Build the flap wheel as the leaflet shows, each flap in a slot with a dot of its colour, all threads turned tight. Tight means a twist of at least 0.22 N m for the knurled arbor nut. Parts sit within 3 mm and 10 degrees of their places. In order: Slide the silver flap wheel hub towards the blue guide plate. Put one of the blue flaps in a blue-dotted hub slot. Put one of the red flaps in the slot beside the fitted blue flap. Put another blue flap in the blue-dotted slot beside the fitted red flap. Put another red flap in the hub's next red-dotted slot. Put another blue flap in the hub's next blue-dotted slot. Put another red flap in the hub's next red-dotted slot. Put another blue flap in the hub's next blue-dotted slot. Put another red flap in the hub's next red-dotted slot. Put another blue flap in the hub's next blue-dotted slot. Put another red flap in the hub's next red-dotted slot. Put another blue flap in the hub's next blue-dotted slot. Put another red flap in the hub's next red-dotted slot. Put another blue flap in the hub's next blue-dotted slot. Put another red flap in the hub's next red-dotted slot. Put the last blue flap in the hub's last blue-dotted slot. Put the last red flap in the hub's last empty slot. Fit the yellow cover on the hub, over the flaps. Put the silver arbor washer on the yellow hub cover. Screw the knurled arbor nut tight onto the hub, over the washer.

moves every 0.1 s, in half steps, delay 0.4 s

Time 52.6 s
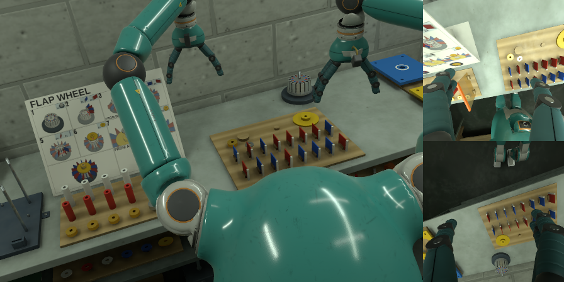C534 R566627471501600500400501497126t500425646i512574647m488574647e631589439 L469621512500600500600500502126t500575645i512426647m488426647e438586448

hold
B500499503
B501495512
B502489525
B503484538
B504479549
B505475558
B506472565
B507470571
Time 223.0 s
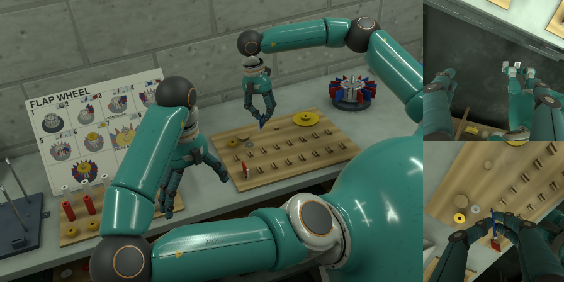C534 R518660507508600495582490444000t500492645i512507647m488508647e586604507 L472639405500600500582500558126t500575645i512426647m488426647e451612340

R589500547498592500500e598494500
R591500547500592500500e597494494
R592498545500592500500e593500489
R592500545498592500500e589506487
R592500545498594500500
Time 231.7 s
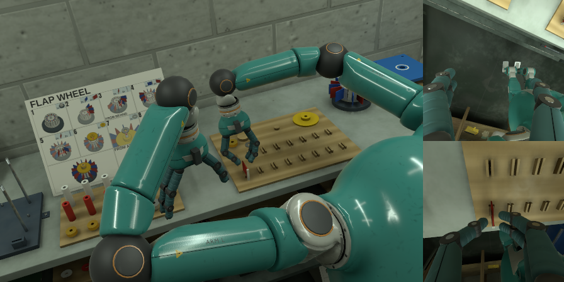C534 R499673474515598486594490531018t500482645i512517646m488517647e564616497 L472639405500600500582500558126t500575645i512426647m488426647e451612340

R500510500
R500522500
R500526500
R500522500
R500516500
R500510500t500503500i500496500m500495500
Rt500504500
Rt500504500i500496500m500495500
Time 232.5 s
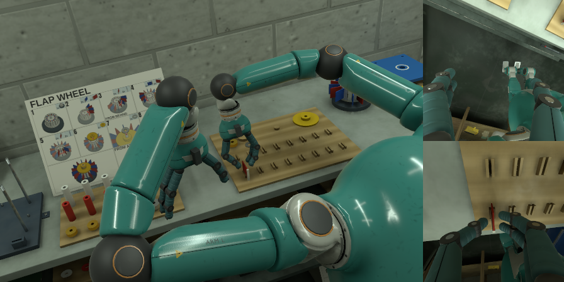C534 R499677474515598486595490531018t500482645i512517646m488517647e564618498 L472639405500600500582500558126t500575645i512426647m488426647e451612340

Rt500504500i500495500m500494500
Rt500504500m500494500
Rt500504500i500495500m500494499
Rt500504500i500495500m500495499
Rt500504500i500495500m500496500
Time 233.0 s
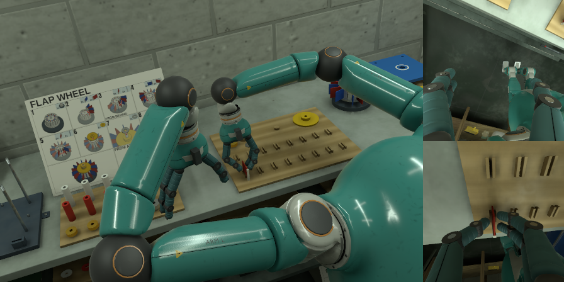C534 R499679474515598486595490531011t500485645i512513646m488513647e564619498 L472639405500600500582500558126t500575645i512426647m488426647e451612340

Rt500501499i500499499m500499499
Rt500505497i500497498m500496498
Rt500509495i500494496m500493496
Rt500510496i500493497m500492497
hold
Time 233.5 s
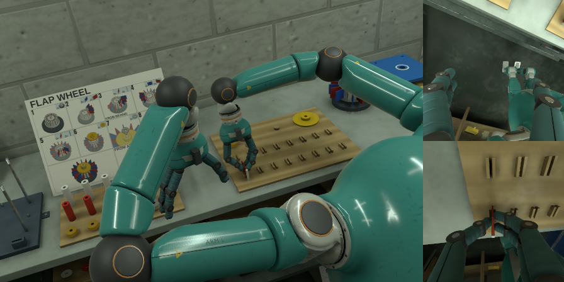C534 R499679474515598486595490531000t500490646i512508647m488507647e564619498 L472639405500600500582500558126t500575645i512426647m488426647e451612340

R500494500
R500482500
R500462500m500492496
R504448502500498500500
R513440511500490500500
